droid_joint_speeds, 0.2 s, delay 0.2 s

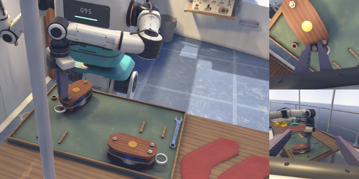R joints -4 40 80 138 -45 89 -5, 252 -279 332, 60 80 -7, 79 -60 -7, 128. L joints 93 17 -83 91 -86 98 -143, 447 29 87, 0 0 -100, 62 78 0, 19. Torso joints 296. Base. Camera 1278 471 770, -80 -17 -58, -26 96 8

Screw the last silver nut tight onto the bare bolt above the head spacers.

[0.00, 0.00, 0.00, 0.00, 0.00, 0.00, 0.00, 0.00, 0.03, -0.01, -0.04, -0.03, 0.03, -0.02, 2.04, 0.85, 0.000, 0.000, 0.000, 0.00]
